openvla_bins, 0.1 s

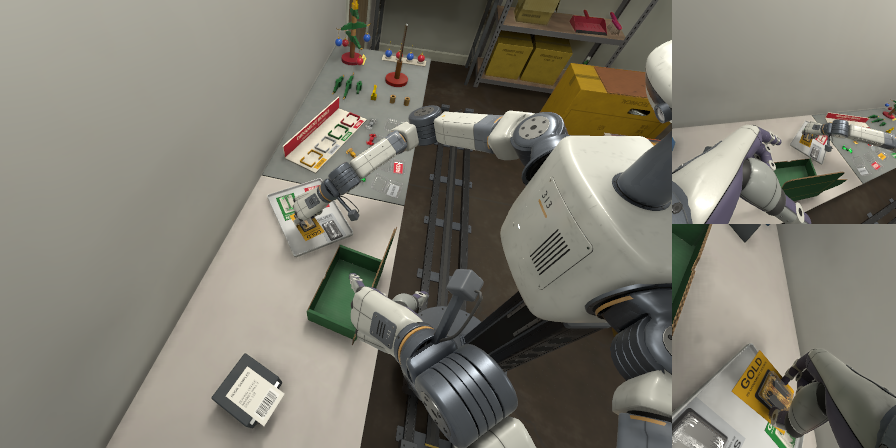R -99 -16 1021, -21 28 94, -86 41 -31, 22, tips 15 22 124, 15 72 125, 7 45 62, -10 43 56, -22 42 51. L 83 105 517, 28 -13 95, 95 21 -25, 72, tips 15 12 123, 15 -106 124, 6 -43 74, -10 -40 66, -22 -39 60. Base. Camera 909, 2 -59 -81

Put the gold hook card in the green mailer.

131 132 120 128 120 117 17 128 128 128 128 128 128 128 128 128 128 128 128 128 128 128 128 128 128 128 128 128 190 128 128 128 128 128 128 128 128 128 128 128 128 128 128 128 128 128 128
